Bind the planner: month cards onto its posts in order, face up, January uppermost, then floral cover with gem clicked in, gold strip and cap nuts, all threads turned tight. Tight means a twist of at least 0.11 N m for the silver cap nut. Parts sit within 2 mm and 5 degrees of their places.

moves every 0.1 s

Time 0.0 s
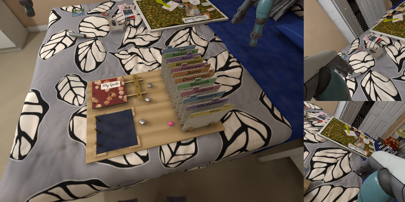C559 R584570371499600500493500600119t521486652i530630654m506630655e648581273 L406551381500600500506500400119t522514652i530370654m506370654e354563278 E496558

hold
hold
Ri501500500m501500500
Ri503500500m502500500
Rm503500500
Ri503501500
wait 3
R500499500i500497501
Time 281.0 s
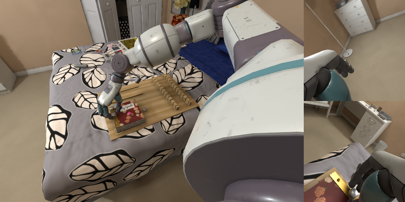C545 R451632362500600500429500429025t521535653i533580654m509581654e567529383 L322556236500600500586500450119t522514652i530370654m506370654e380578144 E440545

R499500500499456499500
R499500500499447499500
R499501500499441499500
R498500500500438499500
R499500500500437499500
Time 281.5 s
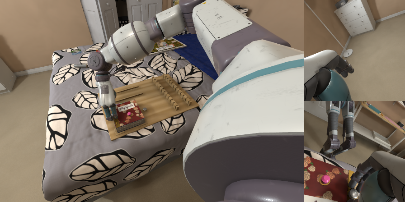C545 R450632361499600499514499401025t521535653i533580654m509581654e540526386 L322556236500600500586500450119t522514652i530370654m506370654e380578144 E440545

R499500500500437498500
R500500500501437498500
R499499500501437499500t500501500m500499500
R500499500501437499500t500504500i500496500m500495500
R500499501501439499500e473488492
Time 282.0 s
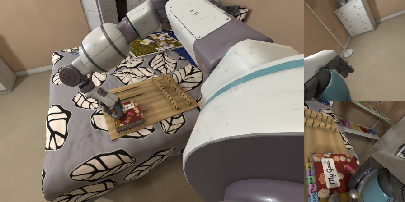C545 R450632361500600498598499479021t521537653i533578654m509578655e515522382 L322556236500600500586500450119t522514652i530370654m506370654e380578144 E440545

R500499501502459499500t500504500m500495500
R500499501502482500500t500504500i500496500m500495500
Rt500504500i500496500m500495500
Rt500504500i500501500m500499499
R500500501501503499500t500503499i500499500m500498499
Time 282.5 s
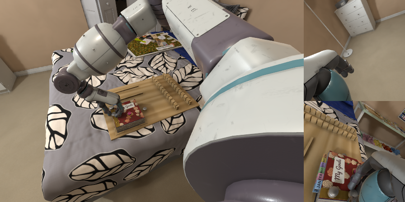C545 R450631361501600499600500504014t521540654i534576655m509574655e512518381 L322555236500600500586500450119t522514652i530370654m506370654e380577144 E440545

R500501501501522499500t501508498i499497499m499496498
R500501501501546500500t502512496i499494498m499493497
R501501502501560500500
R501500502501563500500t502512497i499493498m500494498
R501500502500563500500
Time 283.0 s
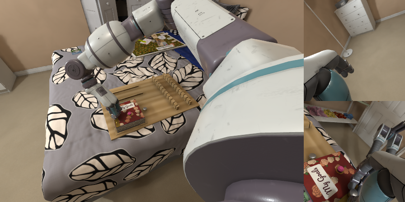C545 R450631361502600501569499428011t521542653i534575654m509572654e520522383 L322555236500600500586500450119t522514652i530370654m506370654e380577144 E440545

R502500502500563501500
R502501502500564501500
R502501501501564501500
R502501501500562501500
R502501501500559501500
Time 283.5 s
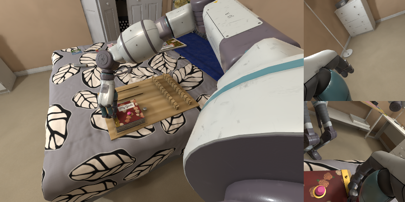C545 R450631361502600500468501405011t521542653i534575654m509572654e549526386 L322555236500600500586500450119t522514652i530370654m506370654e380577144 E440545

R502500501500551501500
R502500500500543502500
R502501500501537502500
R501501500501535501500e534505493
R501501500501531501500
